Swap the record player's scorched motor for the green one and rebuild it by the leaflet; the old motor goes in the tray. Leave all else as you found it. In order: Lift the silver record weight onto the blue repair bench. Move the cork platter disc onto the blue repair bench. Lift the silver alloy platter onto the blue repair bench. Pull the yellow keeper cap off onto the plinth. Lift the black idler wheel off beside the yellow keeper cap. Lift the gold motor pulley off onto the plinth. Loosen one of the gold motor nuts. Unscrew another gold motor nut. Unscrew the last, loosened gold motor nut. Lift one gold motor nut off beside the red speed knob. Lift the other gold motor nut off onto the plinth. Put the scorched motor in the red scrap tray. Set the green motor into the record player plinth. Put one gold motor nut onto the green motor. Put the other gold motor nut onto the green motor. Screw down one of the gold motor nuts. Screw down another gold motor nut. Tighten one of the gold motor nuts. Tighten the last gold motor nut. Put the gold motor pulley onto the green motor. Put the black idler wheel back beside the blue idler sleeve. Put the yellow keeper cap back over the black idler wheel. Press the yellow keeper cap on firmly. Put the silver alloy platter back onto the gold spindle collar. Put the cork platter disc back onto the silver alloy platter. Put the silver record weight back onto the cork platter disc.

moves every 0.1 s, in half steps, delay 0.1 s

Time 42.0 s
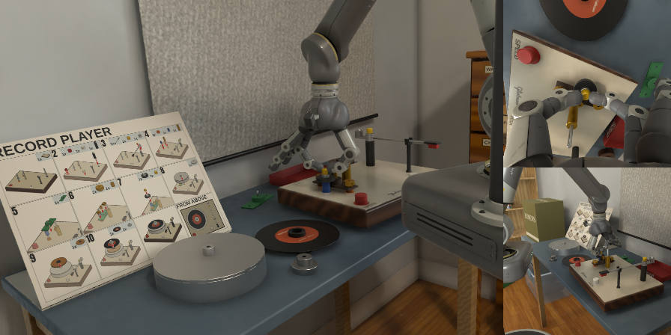C514 R536576518495600503416495553009t500481657i530616664m500513659r470617663e586442458

Ri500492505m500474483r500492506
R500502500i500492505r500492505
Ri500492505r500492505
R500500500i500492505r500492505
R500496500i500492504r500492505
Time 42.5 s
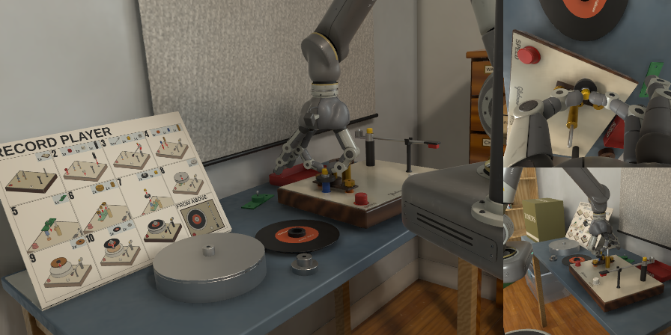C514 R536576518495600503416495553009t500481658i530603672m500513660r470605671e586442458

R500494500i500493504r500493504
R500492500t500516490i500494503r500496502
R500490500
R500488500r500498500
R500486500t500519489m500472481
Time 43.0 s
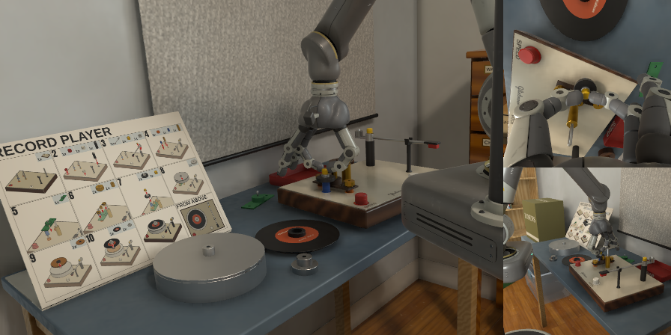C514 R536575518495600503416495553008t500481658i530595676m500512661r470598675e586442458

R500486500t500519488m500472480r500497501
R500490500
R500496500
R500494500
R500494500
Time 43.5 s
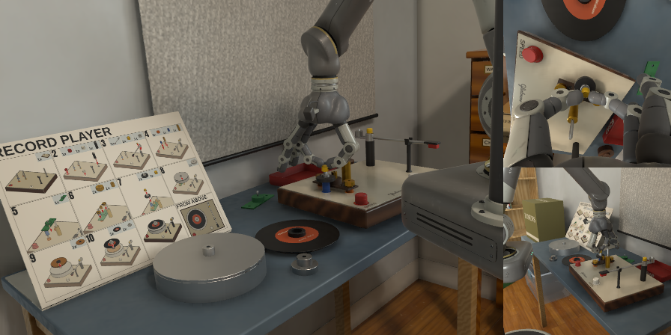C514 R536572518495600503416494553007t500482659i530595676m500512661r470595676e587441456

R500496500
R500496500
R500494500
R500494500
hold
